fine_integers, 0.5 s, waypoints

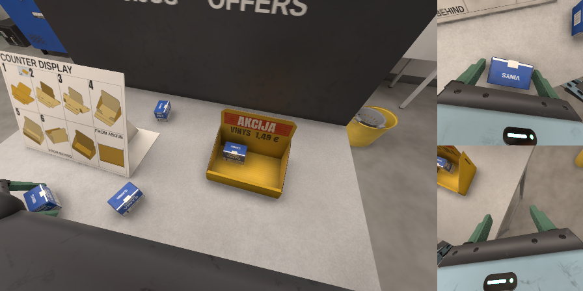R 385 -396 1001, 51 29 -81, 50 -87 1, 80. L 269 513 825, 45 -30 -84, -54 -84 1, 99. Base. Head 12 52. Camera 189 15 1298, 60 13 -79, 21 -98 0
38453,-39586,100076,-27558,-7449,-8947,8034,26899,51289,82518,27506,-8081,8048,9878,0,0,0,2079,9092

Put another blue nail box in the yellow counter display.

38406,-39603,100024,-27558,-7447,-8946,8034,26876,51285,82536,27610,-7966,8179,5878,-60,-41,2,2087,9090
